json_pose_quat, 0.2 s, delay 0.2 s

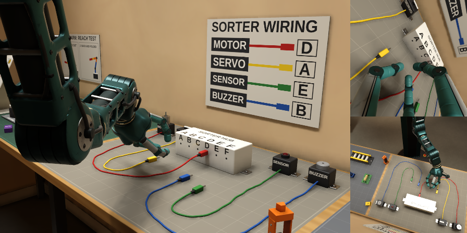R 588 82 68, 71 -33 -62, -9 -92 39, 25, tips 0 -21 152, 18 10 152, -19 11 152. Camera -194 -341 368, 87 43 -24, 44 -90 0
{"arm": {"position": [0.588, 0.082, 0.068], "rotation": [0.201, 0.899, 0.040, 0.388], "gripper": 0.025, "thumb": [0.000, -0.021, 0.152], "index": [0.018, 0.010, 0.152], "middle": [-0.019, 0.011, 0.152]}}

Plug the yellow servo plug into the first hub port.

{"arm": {"position": [0.579, 0.147, 0.049], "rotation": [0.205, 0.899, 0.031, 0.386], "index": [0.018, 0.011, 0.152]}}
